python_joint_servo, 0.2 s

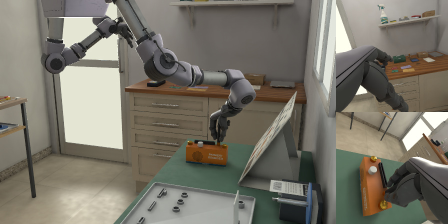R joints 13 23 67 60 -88 -102, 412 -360 106, 1 0 -100, 2 100 0, 14, tips 15 32 125, 22 61 126, 5 62 125, -11 40 66, -27 37 59. L joints -15 9 140 -18 -62 56, 438 333 452, 62 -12 -77, -64 -66 -41, 96, tips 15 13 123, 26 -106 124, 5 -107 125, -16 -106 122, -40 -102 103. Torso joints 711. Base. Camera -487 -1280 550, 56 79 -26, 81 -58 -1
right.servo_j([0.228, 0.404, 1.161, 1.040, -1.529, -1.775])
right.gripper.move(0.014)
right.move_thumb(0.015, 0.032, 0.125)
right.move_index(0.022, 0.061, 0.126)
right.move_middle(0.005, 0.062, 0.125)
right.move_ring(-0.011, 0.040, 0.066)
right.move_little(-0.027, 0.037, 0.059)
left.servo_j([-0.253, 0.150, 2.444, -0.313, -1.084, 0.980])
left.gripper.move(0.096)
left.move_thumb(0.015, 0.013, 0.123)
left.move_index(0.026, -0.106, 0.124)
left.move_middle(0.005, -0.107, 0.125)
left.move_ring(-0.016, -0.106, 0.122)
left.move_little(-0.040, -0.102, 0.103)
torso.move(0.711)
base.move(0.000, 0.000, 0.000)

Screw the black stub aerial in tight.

right.servo_j([0.243, 0.400, 1.143, 1.033, -1.548, -1.789])
right.gripper.move(0.000)
right.move_thumb(0.015, 0.038, 0.125)
right.move_index(0.021, 0.054, 0.126)
right.move_middle(0.005, 0.057, 0.125)
right.move_little(-0.027, 0.038, 0.058)
left.servo_j([-0.253, 0.153, 2.444, -0.311, -1.086, 0.982])
left.move_index(0.026, -0.105, 0.124)
